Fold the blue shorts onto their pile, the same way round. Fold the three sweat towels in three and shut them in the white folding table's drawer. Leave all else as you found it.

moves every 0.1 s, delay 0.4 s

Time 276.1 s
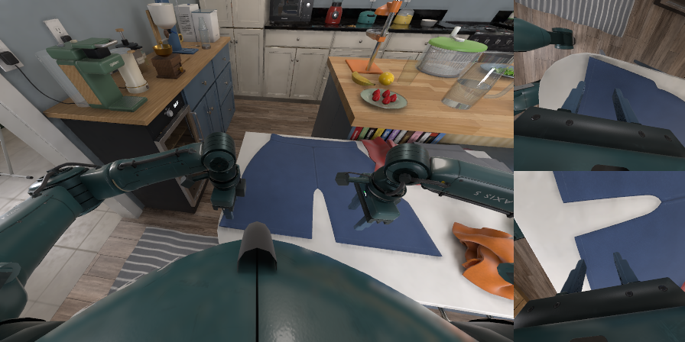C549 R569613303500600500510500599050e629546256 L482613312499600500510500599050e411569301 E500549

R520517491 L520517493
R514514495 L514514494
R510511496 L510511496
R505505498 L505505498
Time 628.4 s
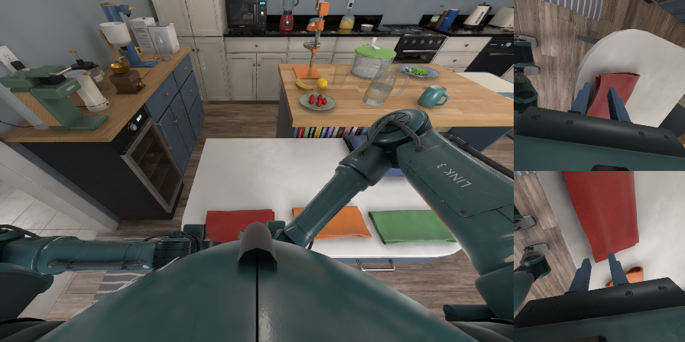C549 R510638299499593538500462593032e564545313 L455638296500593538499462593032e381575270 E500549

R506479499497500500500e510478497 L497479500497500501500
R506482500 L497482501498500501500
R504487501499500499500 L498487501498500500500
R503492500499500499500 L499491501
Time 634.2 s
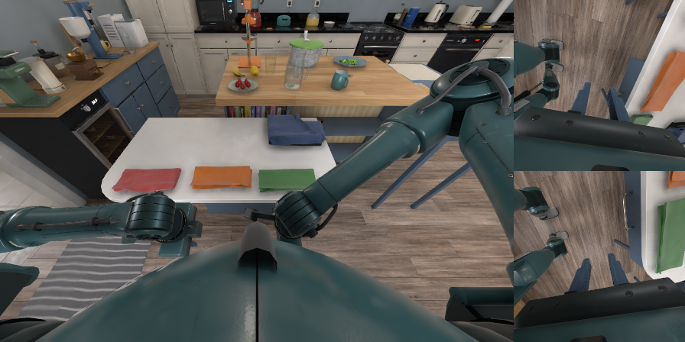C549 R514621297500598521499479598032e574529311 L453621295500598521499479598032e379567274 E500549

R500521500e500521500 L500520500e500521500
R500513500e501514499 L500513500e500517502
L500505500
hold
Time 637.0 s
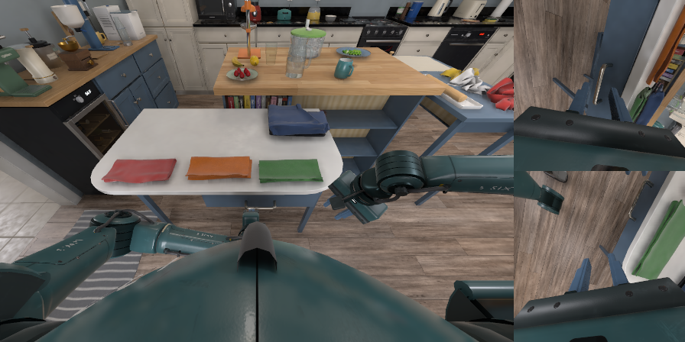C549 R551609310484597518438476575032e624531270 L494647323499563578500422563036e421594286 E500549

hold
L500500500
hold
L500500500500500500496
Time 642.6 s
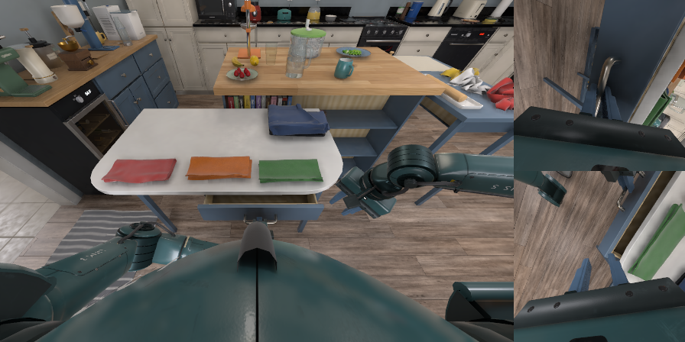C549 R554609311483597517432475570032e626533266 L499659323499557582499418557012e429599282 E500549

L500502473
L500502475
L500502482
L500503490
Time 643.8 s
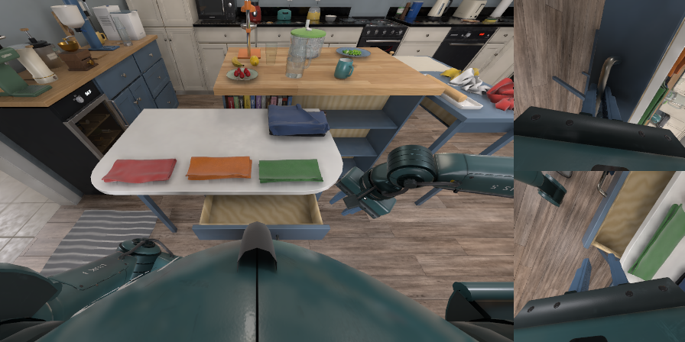C549 R554609311483597517432475570032e626533266 L499659304500558581499419558012e429604275 E500549

L500504486484501501500
L500504485484501502500
L500504483485501502500
L500503482486501501500
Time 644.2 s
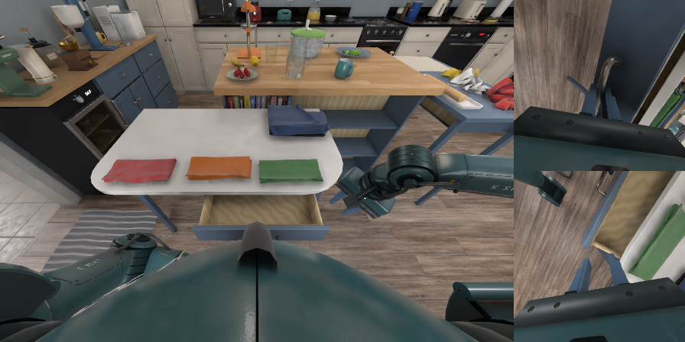C549 R554609311483597517432475570032e626533266 L499659302500572569499431572012e427602277 E500549

L500503482486502501500
L500503482486502501500
L500503481487501502500
L499503481489501502500
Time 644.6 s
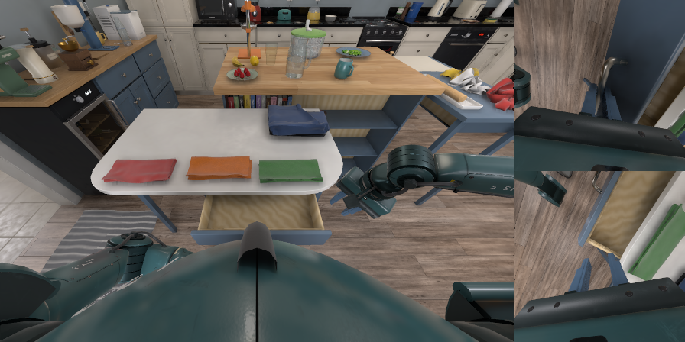C549 R554609311483597517432475570032e626533266 L499659297500585553499447585012e425602277 E500549

L499503483491502502500
L499502485493502501500e501500501
L499502487495502501500
L499502489496502502500
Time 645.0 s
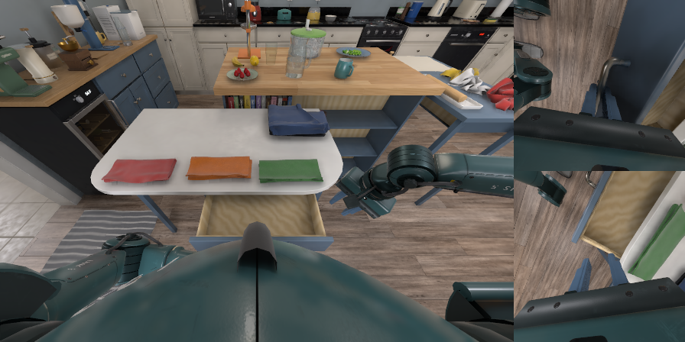C549 R554609311483597517432475570032e626533266 L499660290500593536498464593012e424602276 E500549

L499502492497501502500
L499502494
hold
hold
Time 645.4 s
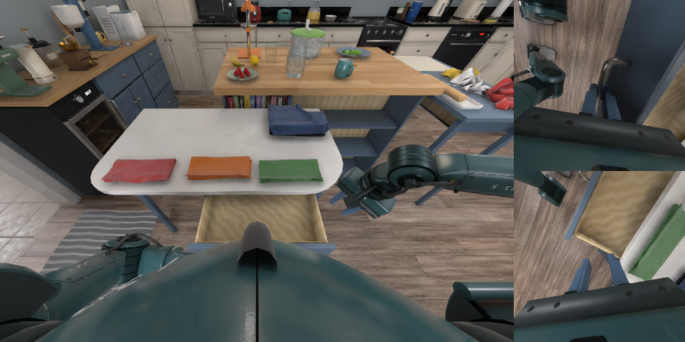C549 R554609311483597517432475570032e626533266 L499660285501596529499471596012e424602275 E500549

hold
L499502498499502501510
hold
L500501499499501501500
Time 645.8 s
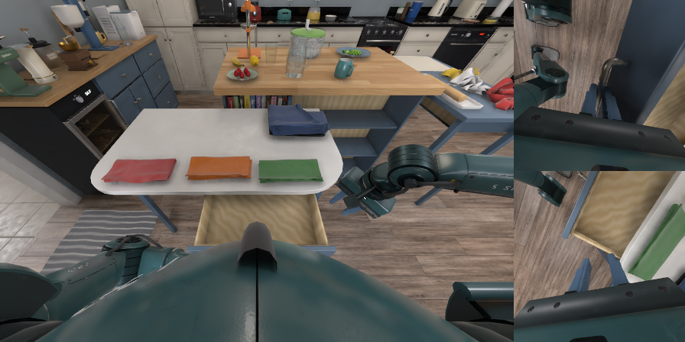C549 R554609311483597517432475570032e626533266 L499660284500596528499472596012e424602275 E500549

L500500500
hold
hold
hold
hold
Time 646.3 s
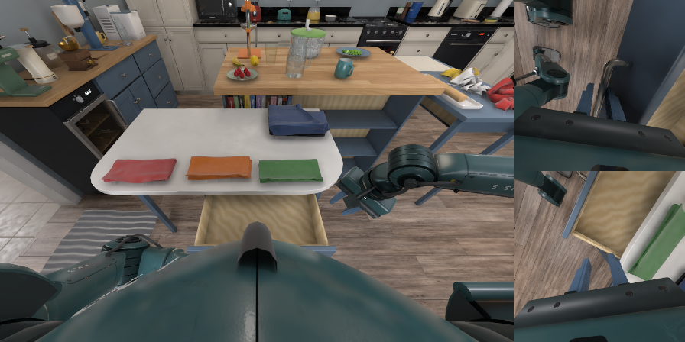C549 R554609311483597517432475570032e626533266 L499660283500596527500473596022e424602275 E500549

L500497499
L500490498499500500500
L500485498498500500500
L500484498
L500485497499500500500
L500485497498500500500
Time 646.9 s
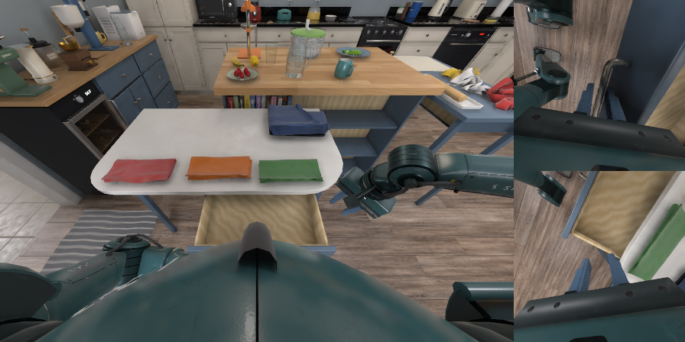C549 R554609311483597517432475570032e626533266 L499659283500596527500473596022e424602275 E500549

L500488498
hold
hold
L500500500
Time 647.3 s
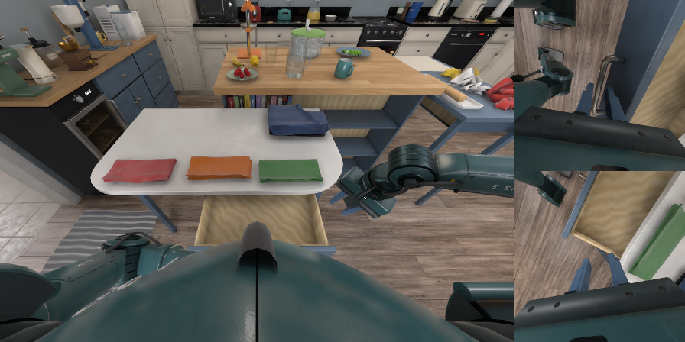C549 R554609311483597517432475570032e626533266 L499652282500597524500476597022e424601277 E500549

hold
R498500502500499500518 L499496501500500500508
R494500505500498499500 L497488502499500500500
R489500509500496499500 L494479504
R485500513500494499500 L492473506498500500500
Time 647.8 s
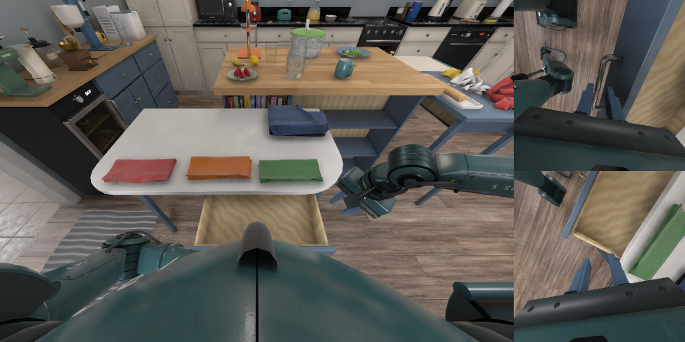C549 R554609311483597517432475570032e626533266 L499650282500597524500476597022e424601277 E500549

R483500516501493499500 L489471509497498499520
R480500518501492499500 L486472514497494498500
R479500518501491499500 L481475518498490497500
R479500519501491499500 L477479523498486496500
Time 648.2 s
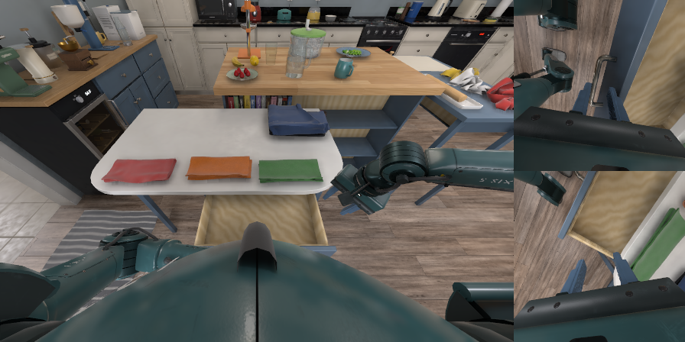C549 R551609314483597517429476567050e624532270 L497644283500597522500478597030e423600278 E500549

R480500518501492499500 L476483525498485496500
R479500519501492499500e479494524 L476485525498485496500
R479500519501492498500 L476485524498485495500
R480499519501491498500 L476486524498485495500
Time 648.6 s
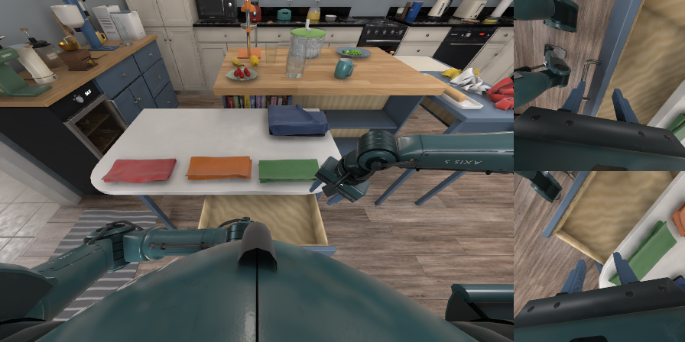C549 R542609322483597516421477556050e615530284 L489632290502598518486482597050e415596280 E500549

R480500518501491499500 L476486524498485495500
R479501518501491499500 L477485525498485495500
R479501518501492499500 L477486525498484495500
R479502518501492499500 L476487525498484496500
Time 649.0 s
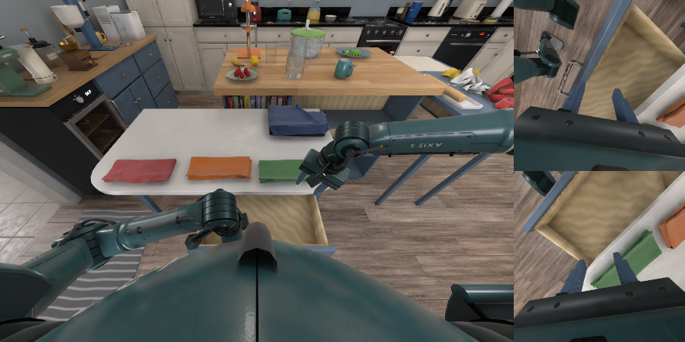C549 R534609329483597515415478547050e608529291 L480626299504599516467486593050e408593279 E500549

R479503518501493499500 L477489525498485496500
R479503517500494499500 L478490527498485496500
R479504517500494499500 L478494528497485496500
R478505517501494500500 L478497529497485497500
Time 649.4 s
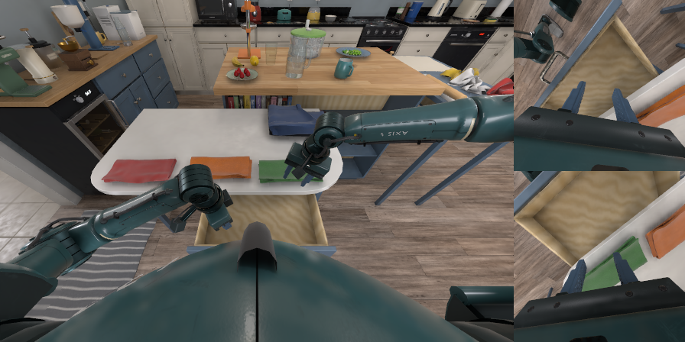C549 R526609337483598514409479536050e600529299 L470621310508599514446492584050e400589277 E500549

R478505517501494500500 L479499529498485497500
R478505517501494500500 L480499530498484497500
R479505517501494499500 L480500530498484497500
R479505517501494499500 L480501530497484497500
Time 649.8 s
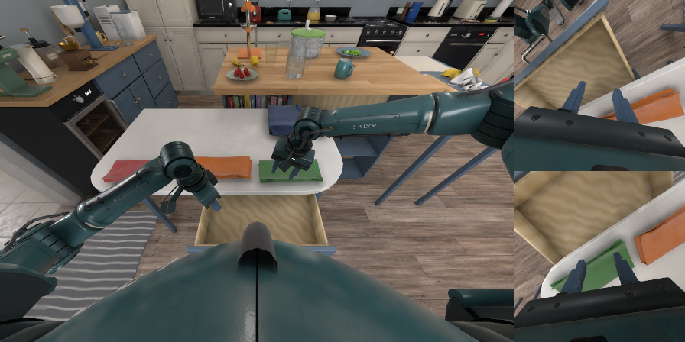C549 R517611344483598512406481527050e590531305 L461617321511599512429499570050e395586276 E500549

R479505516500494499500 L480501531497484497500
R479505516500494500500 L480500531498485497500
R478506518501494500500 L480500530498485497500
R476507520501494500500 L480500530498485497500
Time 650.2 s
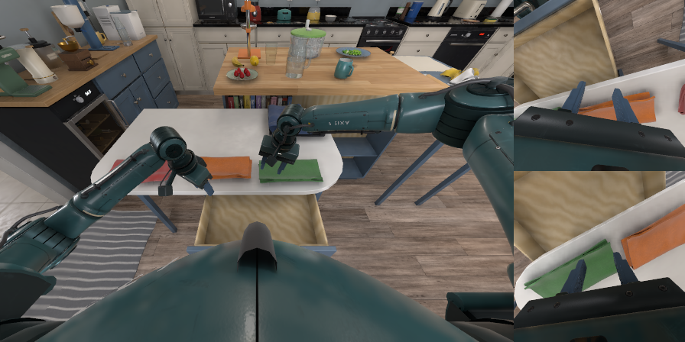C549 R506613353483598512403481517050e577535311 L451617335512599511413505549050e394584278 E500549

R475508521501494499500 L479501532498484497500
R478509519501494499500 L478501533498484497500
R482509517501494499500 L479502533498485497500
R486509514501496500500 L481505532498485497500
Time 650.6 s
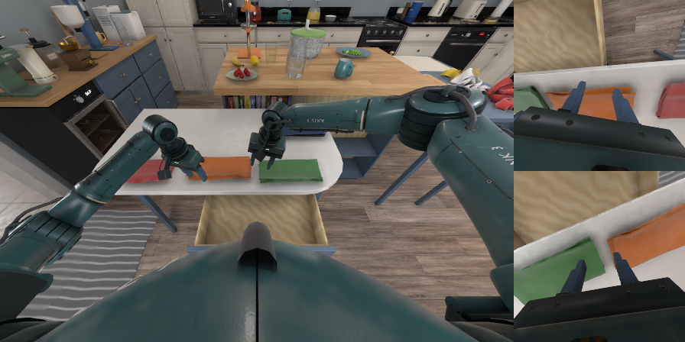C549 R498616359483598511402482510050e569538313 L444618346514599510406511531050e395583280 E500549

R490511512 L485509529498488498500
R494512512 L491512524499493499500
R496511510 L496512518
R497508507 L498511513
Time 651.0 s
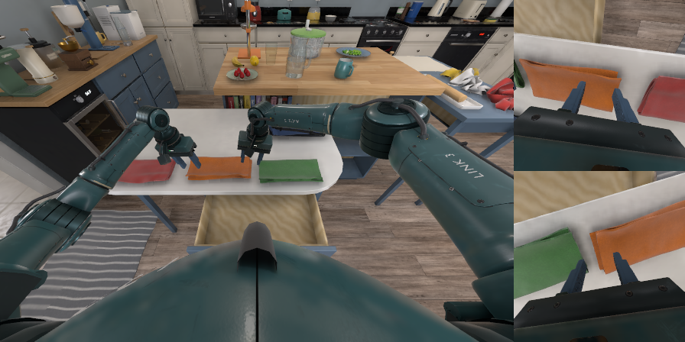C549 R490619367483598510401483501050e554544314 L435619360516598510402516509050e398580285 E500549

R498505505 L499508508
hold
L500501501
hold
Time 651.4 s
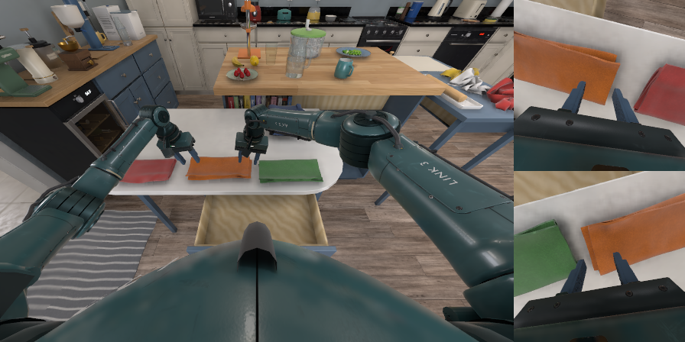C549 R487624371483598510402483500050e546549313 L431624369517598509402517500050e403578291 E500549

R500500500
R500502500 L500501500
R500504500500499499500 L500504500
R500507500 L501507500500500501500
R500509500500500499500 L501510500
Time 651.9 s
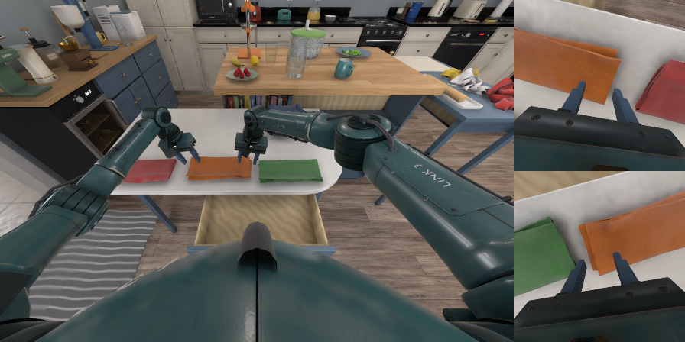C549 R486625372483598510402483500050e544550312 L431625370517598510401517500050e405578292 E500549

R500512501 L501512501500500502500
R500513501500500499500 L501514501
R499513500500500498500 L501514501500500501500
R500511501 L501512500500500501500
